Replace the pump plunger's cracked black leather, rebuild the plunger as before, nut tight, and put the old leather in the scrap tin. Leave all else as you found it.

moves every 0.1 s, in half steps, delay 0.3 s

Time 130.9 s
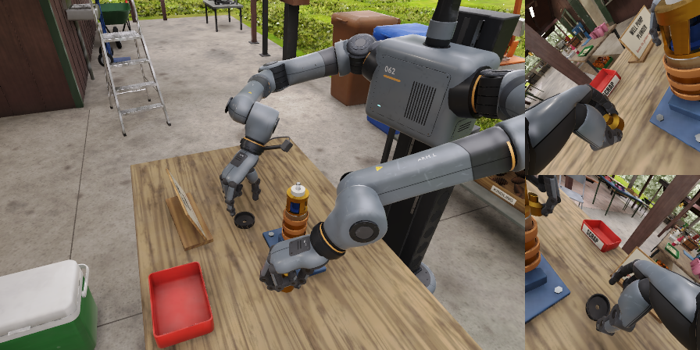C535 R486640415508600494424502435045t517504624i527588625m506544575r487541566e509593523 L513630352499600500600501501021t517471623i525432624m506435623r486457556e620549364

L503426526500460500500t503482494i499512497m500507497
L503426528500460500500
L504426530502462501500t503482495i499511497m500506498e507462519
L504428530502462501500e503462521
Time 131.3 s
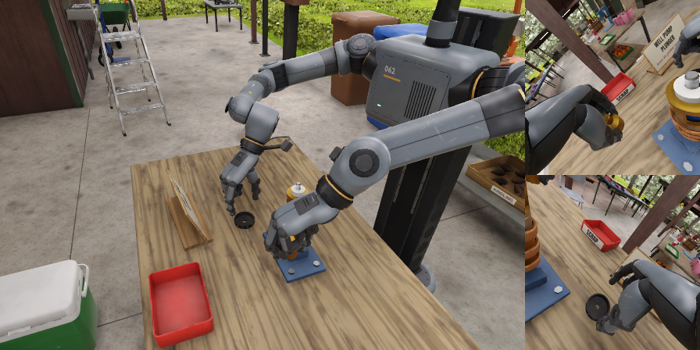C535 R486640415508600494424502435045t517504624i527588625m506544575r487541566e509593523 L514615357499600500597501526021t517471623i525432624m506435624r486457556e623539367

L506432533501462498500e498464524
L506442539501462498500e491468525
L507452545500462500500t502483495e487468526
L508470554500462500500
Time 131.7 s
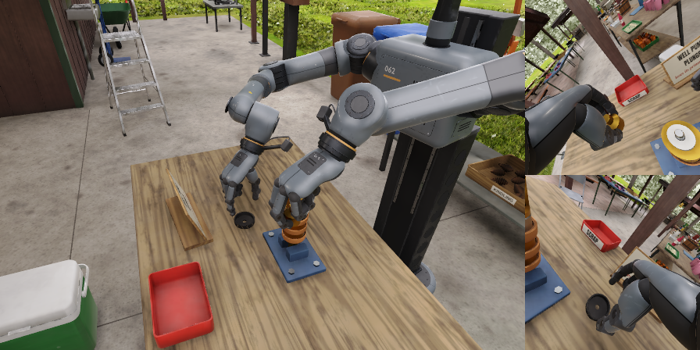C535 R486641415508600494424502435045t517504624i527588625m506544575r487541566e509593523 L515598364499600500583501555021t517471623i525431625m506435624r486457556e625530372

L510488563500462500500t502484495
L511502567501464498500
L509506569501466498500
L508508554500474500500
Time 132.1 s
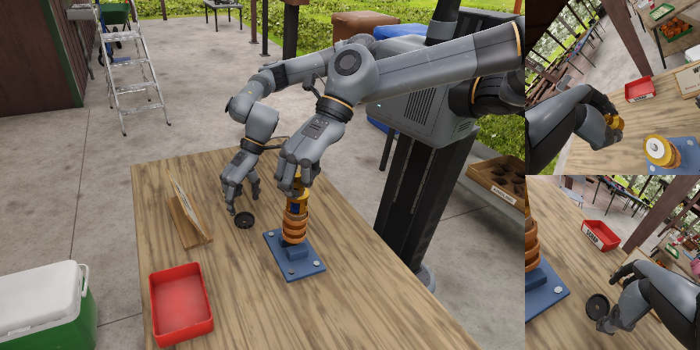C535 R486640415508600494424502435045t517504624i527588625m506544575r487541566e509593523 L517592375499600500564501577021t517471623i525431625m506435624r486457556e622523377

L507504537500482500500t502482494i499512497
L504500518500490500500
L501500504
Lt502480493m500507497
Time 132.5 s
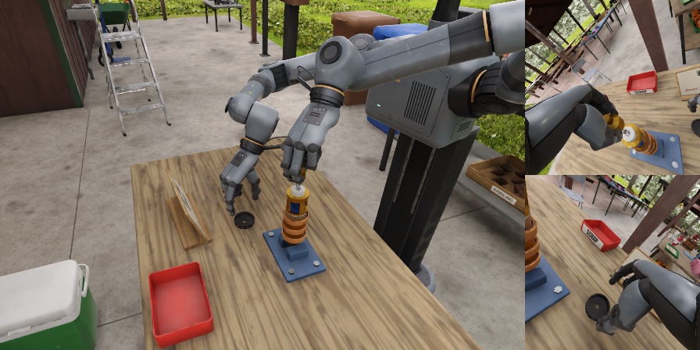C535 R486640415508600494424502435045t517504624i527588625m506544575r487541566e509593523 L519593387499600500548500588021t517471623i525431625m506435624r486457556e616520382

Lm500508497
Li499513496
hold
L502500501e501494504
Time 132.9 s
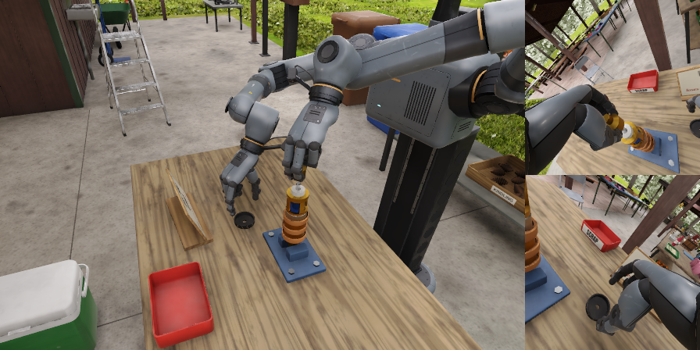C535 R486640415508600494424502435045t517504624i527588625m506544575r487541566e509593523 L519594388499600500546500589021t517471623i526431625m506434624r486457556e615520382

L501508502
L503514503t503478493i499514497m500509497
L503518503502500499500i499514496
L502520501
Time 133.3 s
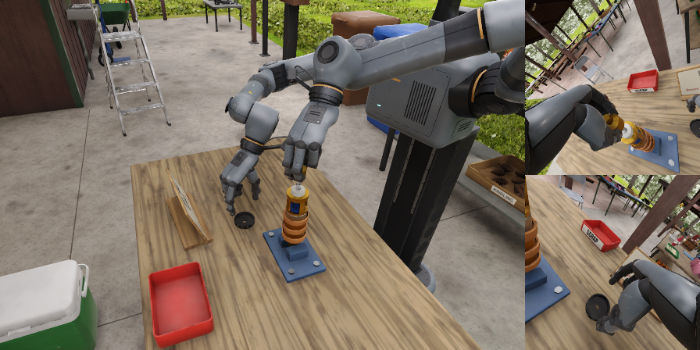C535 R486640415508600494424502435045t517504624i527588625m506544575r487541566e509593523 L519594388499600500547500589021t516471623i525432624m506434624r486457556e615520383

L502520501t503480493i499513496m500508497
L502514501t503481494i499512497m500507497
Lt503482495i499511497m500506498
L500508500
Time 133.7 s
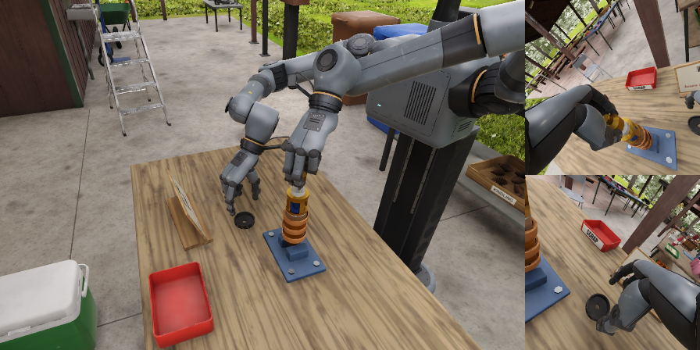C535 R486640415508600494424502435045t517504624i527588625m506544575r487541566e509593523 L520598388500600501547499589021t516471623i525432624m506435624r486457556e614521382

L500508500
hold
R498500499 L502504501
L500500500
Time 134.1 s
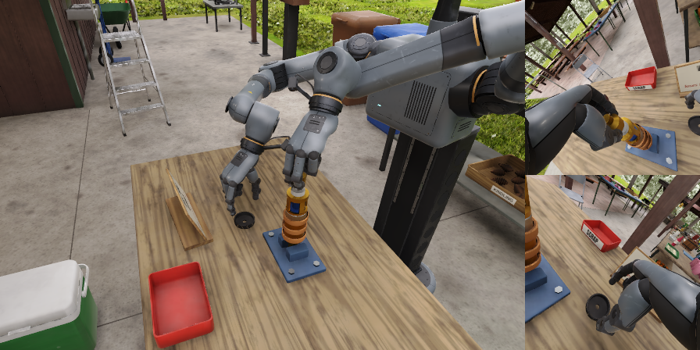C535 R487640415507600494424502435045t517504624i527588625m506544575r487541566e509593523 L520599388499600501547500589021t517471623i525432624m506435623r486457556e614521382

L500496500
L499498498
L499502498
L502502499
